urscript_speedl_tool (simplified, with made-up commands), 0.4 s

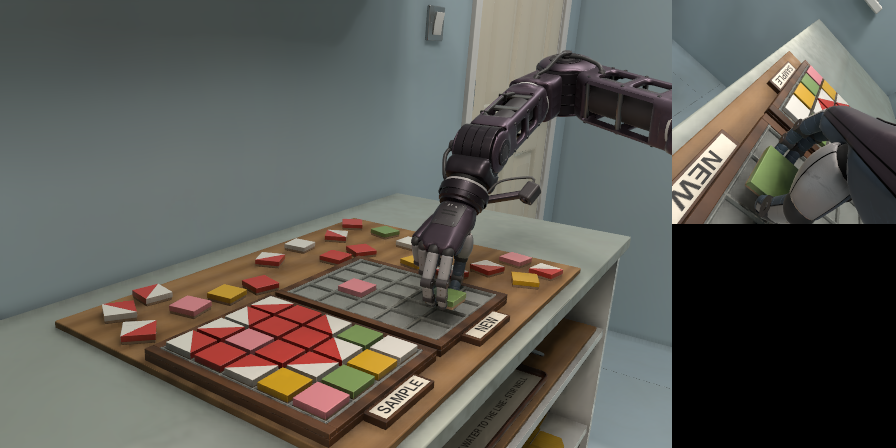R 153 304 759, -1 100 1, -58 0 -82, 36, tips 13 14 104, 20 63 105, 6 63 105, -8 35 47, -18 35 43. Base. Camera 360, 1 27 96, 100 -4 0

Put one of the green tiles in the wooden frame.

speedl(in_tool([-0.002, -0.005, 0.045, 0.00, 0.02, 0.00]), a=5)
rq_move(185)
set_thumb([-0.002, -0.026, 0.004])
set_index([0.001, 0.013, 0.003])
set_middle([0.001, 0.014, 0.003])
set_ring([0.000, 0.000, 0.000])
set_little([0.000, 0.000, 0.000])
set_base([0.000, 0.000, 0.000])
